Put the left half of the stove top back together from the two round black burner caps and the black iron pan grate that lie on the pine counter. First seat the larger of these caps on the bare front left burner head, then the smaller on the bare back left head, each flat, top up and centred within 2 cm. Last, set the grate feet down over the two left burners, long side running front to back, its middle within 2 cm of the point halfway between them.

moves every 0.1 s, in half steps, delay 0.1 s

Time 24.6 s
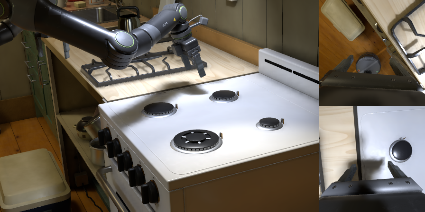C521 R522640687529595512540500408095e464600620 L390637753500600500592500461110e339605705

R429498577507500489500 L488498505
R428498575504500489500 L488498505
R429496577505500488500 L488498505
R430496576507502489500 L487498506
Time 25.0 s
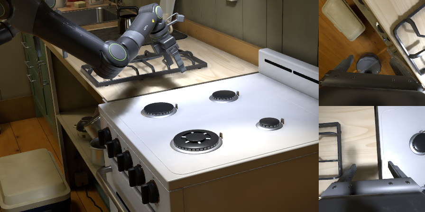C521 R507640704537591516540500408095e456610631 L388637755500600500592500461110e338605706

R429496574507500489500 L485498505
R429498574505500488500 L488498505
R428498575505500488500 L488498505
R428498575504500489500 L488498505
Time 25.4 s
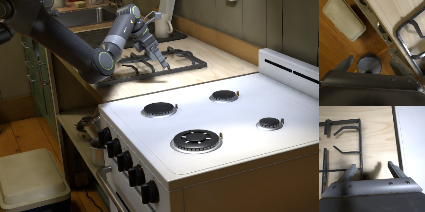C521 R492640721545587519539500408095e443617646 L386637756500600500592500461110e336606707

R430496576505500488500 L490498503
R429496574505500488500 L490498503
R429498571507500489500 L490498503
R434496570507500489500 L490498501
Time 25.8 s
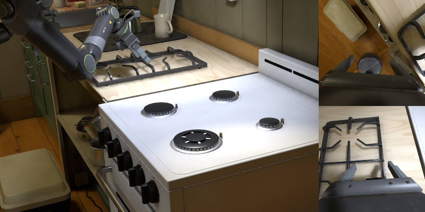C521 R476640739553582522539500408095e426620661 L384636758500600500592500461110e335606708

R444496558505500490500 L493498501
R459496541502500493500 L493498501
R474498525502500496500 L494498500
R485498513 L496498498
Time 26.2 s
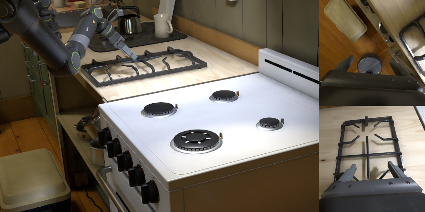C521 R464640752559577524539500408095e414618670 L382636759500600500592500461110e335606708

R493498504
hold
hold
hold
